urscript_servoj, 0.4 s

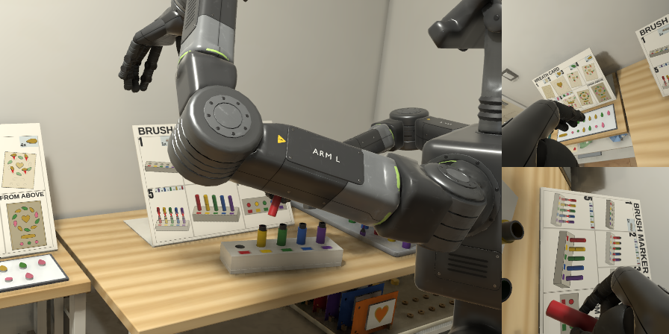R joints 95 36 -100 119 24 -92 53, 534 -166 123, 38 -57 -73, 91 39 18, 7, tips 16 30 124, 16 60 126, 7 45 63, -10 43 56, -22 42 51. L joints 116 49 -61 91 -101 106 -143, 499 282 417, 0 0 -100, -100 0 0, 96, tips 15 12 123, 21 -106 124, 4 -106 125, -13 -107 122, -28 -104 102. Torso joints 238. Base. Camera -176 999 543, 55 -80 -25, -81 -58 8
servoj([1.6547, 0.6363, -1.7527, 2.0815, 0.4142, -1.6120, 0.9275]) # right
rq_move(235) # right
set_thumb([0.016, 0.030, 0.124]) # right
set_index([0.016, 0.060, 0.126]) # right
set_middle([0.007, 0.045, 0.063]) # right
set_ring([-0.010, 0.043, 0.056]) # right
set_little([-0.022, 0.042, 0.051]) # right
servoj([2.0160, 0.8523, -1.0616, 1.5841, -1.7663, 1.8563, -2.4875]) # left
rq_move(0) # left
set_thumb([0.015, 0.012, 0.123]) # left
set_index([0.021, -0.106, 0.124]) # left
set_middle([0.004, -0.106, 0.125]) # left
set_ring([-0.013, -0.107, 0.122]) # left
set_little([-0.028, -0.104, 0.102]) # left
set_torso([0.238])
set_base([0.000, 0.000, 0.0000])

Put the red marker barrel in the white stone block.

servoj([1.6755, 0.2661, -1.8386, 1.9478, 0.3883, -1.7919, 0.8132]) # right
rq_move(255) # right
set_thumb([0.017, 0.038, 0.123]) # right
set_index([0.017, 0.052, 0.123]) # right
set_middle([0.006, 0.045, 0.063]) # right
set_little([-0.021, 0.042, 0.050]) # right
servoj([2.0178, 0.8519, -1.0606, 1.5838, -1.7654, 1.8575, -2.4874]) # left
set_base([0.000, 0.000, 0.0001])
